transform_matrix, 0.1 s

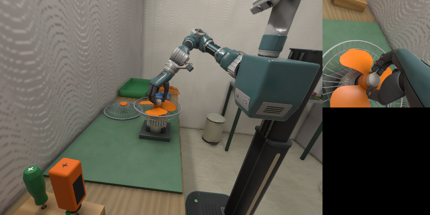R 451 -53 193, 0 0 -100, 80 60 0, 35, tips 15 21 124, 23 72 125, 6 72 125, -10 40 66, -22 40 59. Base. Camera 420 621 464, 2 -91 -42, -99 -6 8
matrix: -0.604 0.797 0.005 0.451 0.797 0.604 0.000 -0.053 -0.003 0.004 -1.000 0.193; gripper: 0.035; thumb: 0.015 0.021 0.124; index: 0.023 0.072 0.125; middle: 0.006 0.072 0.125; ring: -0.010 0.040 0.066; little: -0.022 0.040 0.059
base: 0.000 0.000 0.000

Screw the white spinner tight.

matrix: -0.603 0.798 0.003 0.452 0.798 0.603 0.001 -0.053 -0.001 0.003 -1.000 0.193; gripper: 0.034; thumb: 0.015 0.024 0.124; index: 0.023 0.070 0.125; middle: 0.006 0.069 0.125; little: -0.021 0.040 0.059
